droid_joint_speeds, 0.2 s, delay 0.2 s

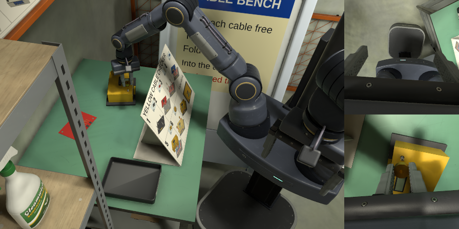R joints 55 30 -24 83 8 50 -140, 205 -668 114, -1 0 -100, 88 -47 0, 23. L joints -32 25 3 55 -19 111 30, 437 91 510, 0 0 -100, 0 -100 0, 110. Torso joints 577. Base. Camera 828 98 987, -52 -42 -74, -66 75 4

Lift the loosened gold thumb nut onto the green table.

[0.43, 0.36, -0.26, -0.58, 0.51, 0.35, 1.30, 1.00, 0.00, 0.00, 0.00, 0.01, 0.00, 0.00, 0.00, 0.00, 0.001, 0.000, 0.000, 0.00]
